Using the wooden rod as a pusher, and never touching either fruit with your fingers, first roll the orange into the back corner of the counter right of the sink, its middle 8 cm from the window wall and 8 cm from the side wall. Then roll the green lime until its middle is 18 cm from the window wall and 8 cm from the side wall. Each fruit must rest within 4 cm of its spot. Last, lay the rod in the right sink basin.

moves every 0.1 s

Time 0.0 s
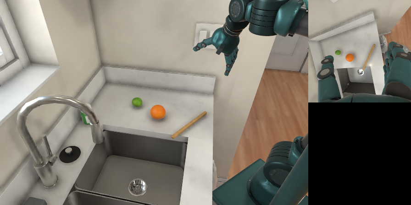C538 R558601449486587547586534463126t500424645i535574647m512574647r488574647l465574647

hold
R497505498500496498500t500503500i500496500m500496500r500496500l500496500
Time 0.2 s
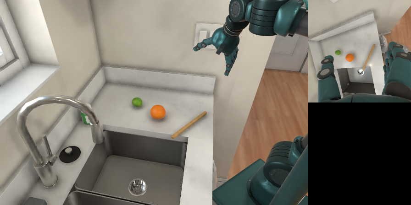C538 R558601449486587547586534463126t500424645i535573647m512573647r488573647l465573647

R493513494499490494500t500507500i500493500m500493500r500493500l500493500
R488523490498483490500t500510500i500491500m500491500r500491500l500491500
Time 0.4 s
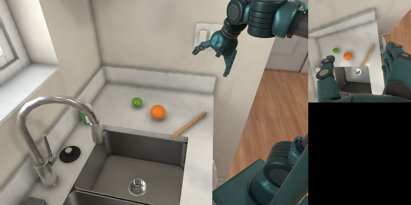C538 R556604447486588545591529470120t500429645i535568647m512568647r488568647l465568647

R484529487498476487500t500510499i500490499m500490499r500490499l500490499
R482532486499471485500t500509499i500490499m500490499r500490499l500490499
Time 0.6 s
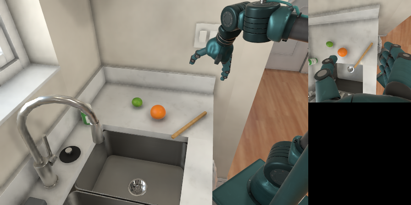C538 R553610445487590541597520486108t500435645i535561647m512561647r488561647l465561647

R483531485499468485500t500508500i500490500m500490500r500490500l500490500
R484529486499467485500t500507499i500490500m500490500r500490500l500490500
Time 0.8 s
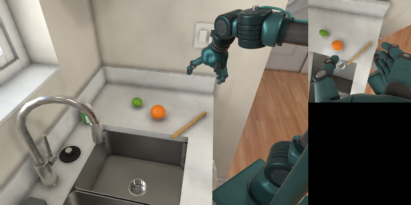C538 R550615443488591539599512502100t500438645i535557646m512557646r488557646l465557646

R485527487499467486500t500507499i500489500m500489500r500489500l500489500
R485526488499467487500t500507499i500488500m500488500r500488500l500488500
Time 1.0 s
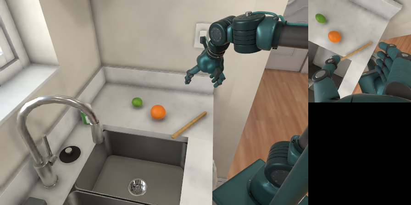C538 R546621439489593535595500530088t500442645i535548646m512548646r488548646l465548646

R486525489499466488500t500508500i500488500m500488500r500488500l500488500
R487524489499466488500t500509500i500489500m500489500r500489500l500489500
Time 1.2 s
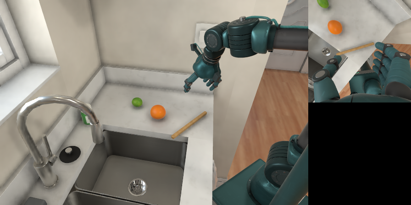C538 R543627437489594532585493552077t500446645i535541647m512541647r488541647l465541647

R488523489499466489500t500510500i500489500m500489500r500489500l500489500
R488523490499466489500t500511500i500489500m500489500r500489500l500489500
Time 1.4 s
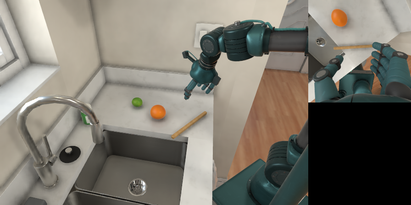C538 R541631435489595529571487570066t500451645i535535647m512535647r488535647l465535647

R488522491499466490500t500511500i500488500m500488500r500488500l500488500
R488522491498466491500t500511500i500495500m500495500r500495500l500495500
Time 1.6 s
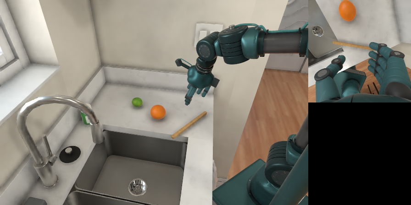C538 R539636433490596526551483584054t500456645i535528647m512528647r488528647l465528647

R488522490498466491500t500511500i500495500m500495500r500495500l500495500
R489522491498466492500t500512500i500496500m500496500r500496500l500496500
